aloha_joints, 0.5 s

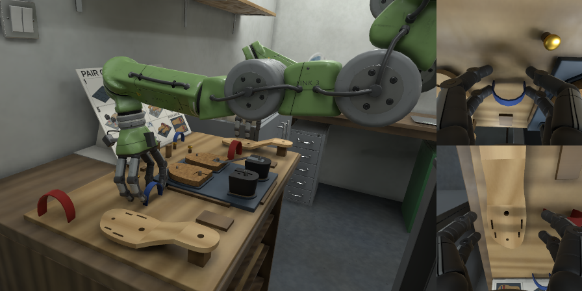R joints 15 -27 83 52 126 139 22, 449 -300 80, -1 -1 -100, 1 100 -1, 97, tips 19 -57 147, 18 57 147, -18 57 147, -18 -57 147. L joints -4 13 56 23 128 136 -138, 535 171 32, -24 2 -97, -2 -100 -2, 49, tips 18 32 146, 18 -33 147, -18 -34 147, -18 33 146. Torso joints 760. Base. Camera 155 671 365, 36 -87 -33, -91 -41 7
[-0.062, 0.230, 0.985, 0.406, 2.242, 2.373, -2.415, 0.39, 0.018, 0.032, 0.146, 0.018, -0.033, 0.147, -0.018, -0.034, 0.147, -0.018, 0.033, 0.146, 0.265, -0.479, 1.455, 0.909, 2.197, 2.431, 0.382, 0.77, 0.019, -0.057, 0.147, 0.018, 0.057, 0.147, -0.018, 0.057, 0.147, -0.018, -0.057, 0.147, 0.760, 0.000, 0.000, 0.000]

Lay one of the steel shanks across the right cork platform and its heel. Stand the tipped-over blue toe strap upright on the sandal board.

[-0.062, 0.229, 0.984, 0.408, 2.243, 2.372, -2.414, 0.39, 0.018, 0.032, 0.146, 0.018, -0.033, 0.146, -0.018, -0.013, 0.143, -0.018, 0.013, 0.142, 0.290, -0.471, 1.392, 0.943, 2.249, 2.371, 0.408, 0.77, 0.019, -0.057, 0.147, 0.018, 0.057, 0.147, -0.018, 0.057, 0.146, -0.018, -0.057, 0.147, 0.760, 0.000, 0.000, 0.000]
